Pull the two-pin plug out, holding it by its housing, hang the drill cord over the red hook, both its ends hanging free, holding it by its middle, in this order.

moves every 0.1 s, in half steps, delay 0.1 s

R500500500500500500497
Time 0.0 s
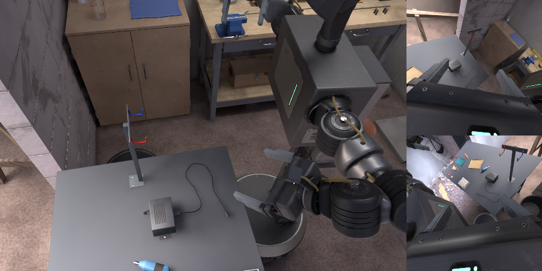C553 R535633463481565426413524543110e531616570 L531642336438553558560483579110e623648285

R496504493 L496508501
R488510483502498499490 L489522502500496498495
R474520463505494497500 L479544501501492496500
R462532444505492495492 L468566503502490492491
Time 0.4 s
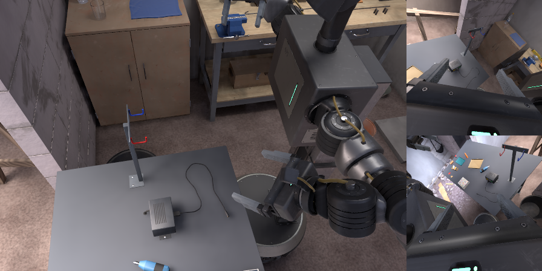C553 R534635461482565427413524543100e529615568 L530645336438554557558482580110e624648285

R451548431508490494500 L458588502502488490500
R445562427510490494492 L452600503500486490495
R445576429509490496500 L452606505500484490500
R449584436509492498494 L454606510500484490495
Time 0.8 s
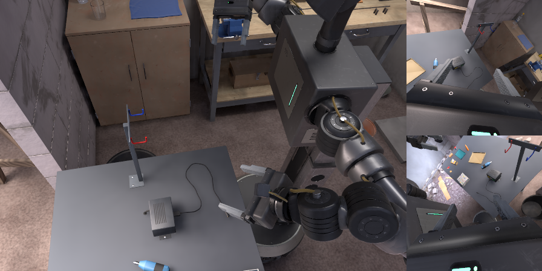C553 R524645447490570430411525538084e516617555 L522663337437557552550478584096e623649285

R455592446508494500500 L456606512498484489500
R460598453508494500493 L456606514498484489495
R461604458508494502500e458556451 L456608514499482487500
R462604462508496502494 L457608516497482487495
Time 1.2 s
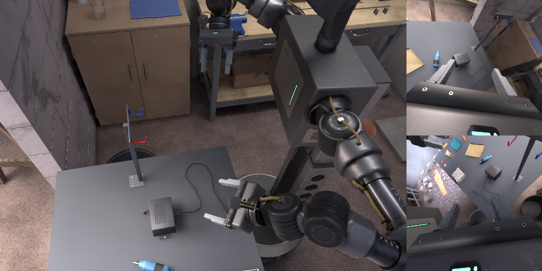C553 R515664436495575434409524534071e504627541 L513684339436562545538475589086e615650283

R467608467507496504500 L458608519495482486500
R470612472507498504495 L460608521495482486494
R473612477507498504500 L463606524495480486500
R474614481509498504496 L464610528493480486494
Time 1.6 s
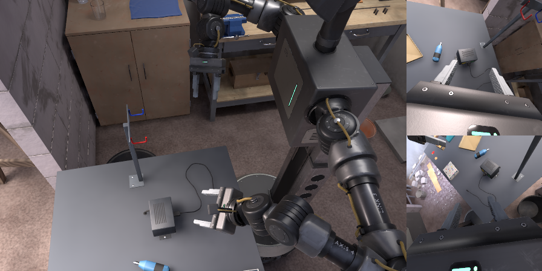C553 R509683430495578437408521533060e497639532 L505703342437568537527474593075e599656281

R475614484509498506500 L466608531491480486500
R477616484507500506495 L469606536489480485493e386562522
R479616487507500506500 L472604541487480485500
R480616491507500506496 L475602545485480486492
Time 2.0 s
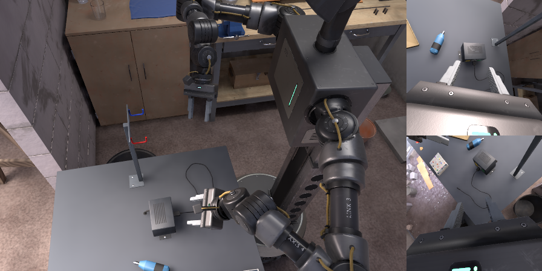C553 R503709426493581442407516533051e494656525 L498728350441577523509478597062e578668283

R481616493507500506500e502574484 L480602549485478486500
R483616494507500506496e506576485 L485598554483476484493e362562578
R483616494506500508500e510578486 L490590559483476486500e352536596
R482616498506502508496 L492578558480478487500e344502609
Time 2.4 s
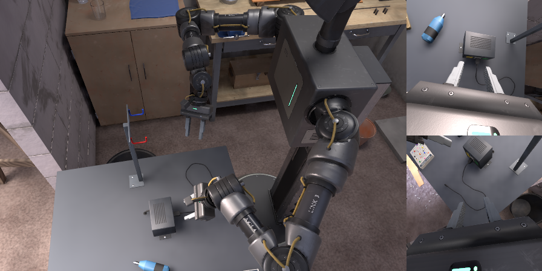C553 R500730424491584446406511533043e494671521 L494746358446584508494486599047e553682295

R484618500506502508500 L495562548482482490500e366488604
R485618501506502508497 L496542534485488492500e402484590
R488612499506502508500 L500524518491492496500e443490558
R490602498507502506500 L503510505497496497497e476492525
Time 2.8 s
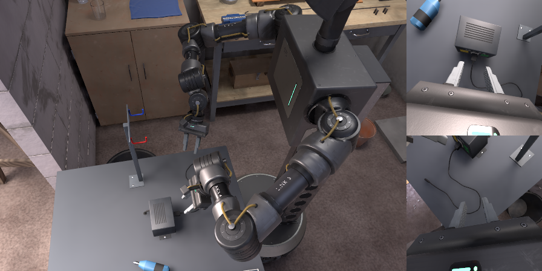C553 R496757424486586451406504534036e497687519 L493760369452588492481499598047e528682314

R492584498505502505500
R492560498503500505500
R494532501501500502500
R498514501
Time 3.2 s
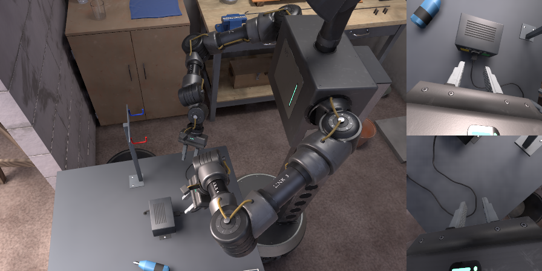C553 R495771423483587454406501535036e501698517 L493761369453588491480500598044e525681318

hold
hold
hold
hold
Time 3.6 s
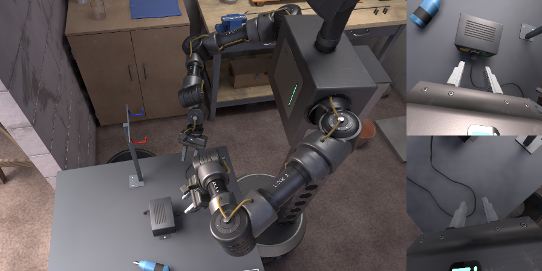C553 R494773423483587454406500535036e502699517 L493761369453588491480500598044e525681318

hold
L494512501e500498500
L488526499500500500494e500500498
L478546497e507514498
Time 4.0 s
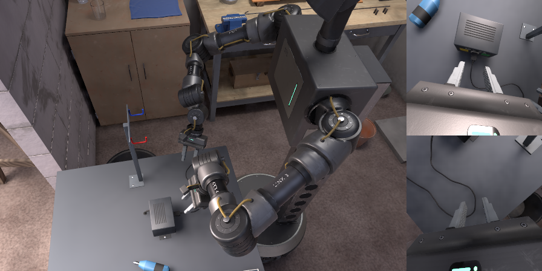C553 R494773423483587454406500535036e502699517 L493761369453588491480500598044e525681318

L471560493500500500492
L471558493
L477544494
L482532496
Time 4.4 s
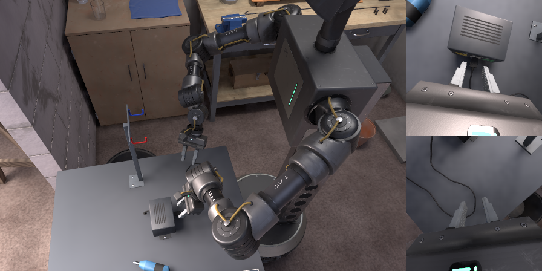C553 R494773423483587454406500535036e502699517 L487773368454588490480501598036e527685317

L488524497
L492514498
L498506500
hold
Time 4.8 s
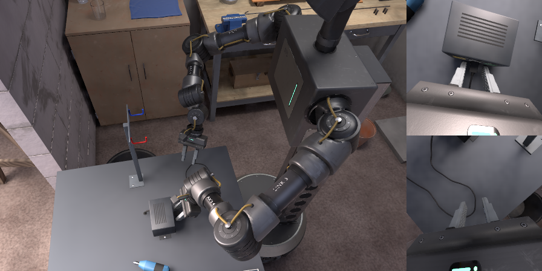C553 R494773423483587454406500535036e501699517 L485777368454588490480500598036e528688317

L502498500500500500464
hold
hold
hold
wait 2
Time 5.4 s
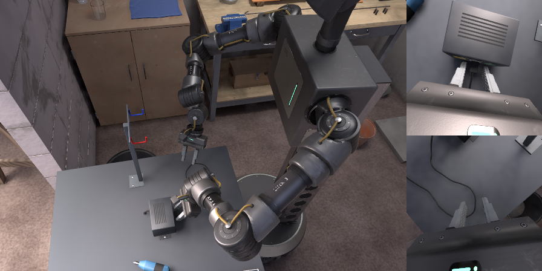C553 R494773423483587454406500535036e502699517 L485777367454588490480500598036e529689317

L500500500
hold
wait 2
L507500504
L517500506502502500500
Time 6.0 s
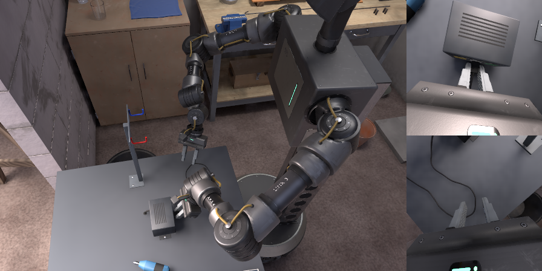C553 R494773423483587454406500535036e501699517 L485777367454588490480500598017e529689317

L527500508
L536500513
L546502515502502492500
L546506513503502488500
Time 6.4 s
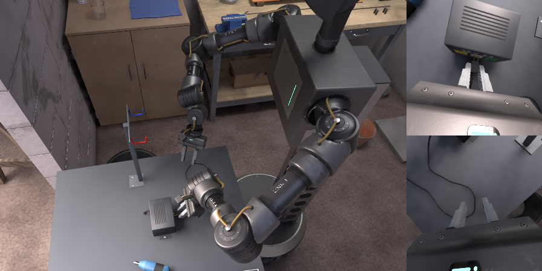C553 R494773423483587454406500535036e501699517 L488777368452587490480500598017e529689316

L535516506503500486500
L524526504503500486500
L516530502503500488500
L512526503502500492517
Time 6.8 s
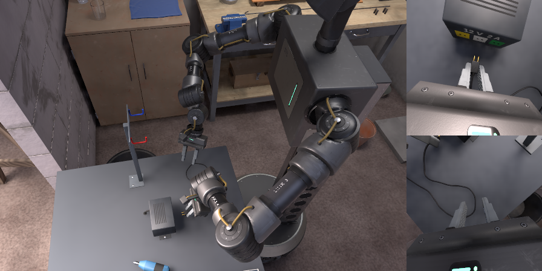C553 R494773423483587454406500535036e502699517 L495780370460591493481499598017e530691317

hold
L501504502500500498500
L500500500
hold
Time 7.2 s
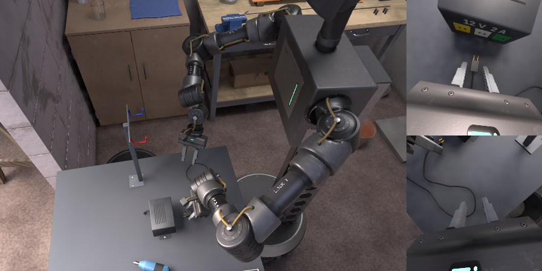C553 R494773423483587454406500535036e501699517 L497784370464593494481499598034e530692317

hold
hold
R499508496500500500497 L502484500
R498520491 L504466499
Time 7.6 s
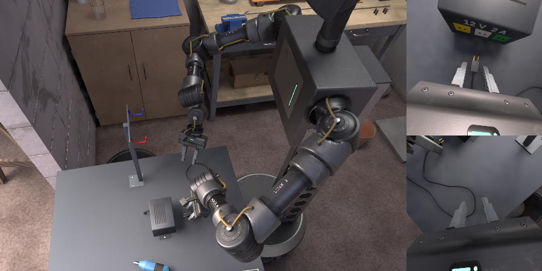C553 R494773423483587454406500535036e501699517 L497784370464593494481499598034e530692317

R497534485500500500494 L510442492
R494540482500502500495 L517426479e494446484
R496536483 L527420457
R497526485500500502500 L536424435
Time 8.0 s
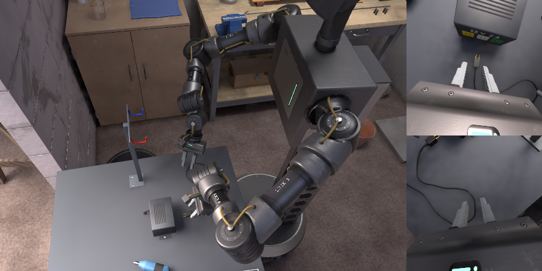C553 R493780420483587454406500535028e503702514 L499771368463593494481499598034e529686315

R498520489 L540436425
R500516490 L538444427
R499510496 L530458443
L520472461
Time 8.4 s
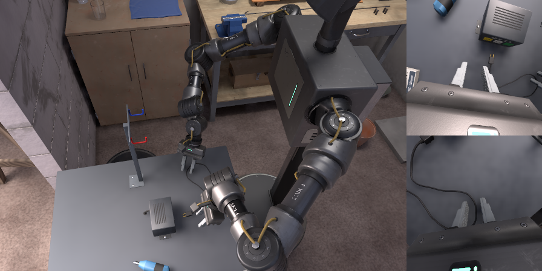C553 R493784418483587454406500535028e504705511 L507759353463593494481499598034e539675302

L508486483
L501496494
hold
R500502500500500500472
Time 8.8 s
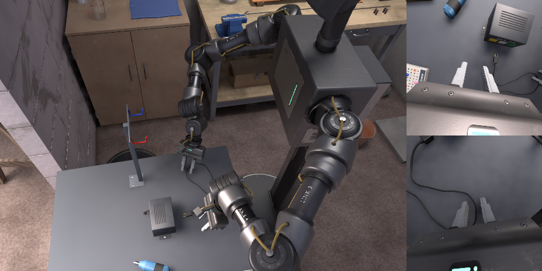C553 R493784418483587454406500535028e504705511 L509756350463593494481499598034e545672297

hold
hold
hold
hold
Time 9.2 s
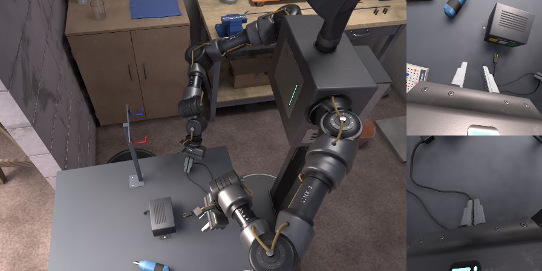C553 R493784418483587454406500535002e504705511 L509756350464593494481499598034e545672297

L500500500
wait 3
R495488497501500502500
R492472492503498503500
R488446481507494506500
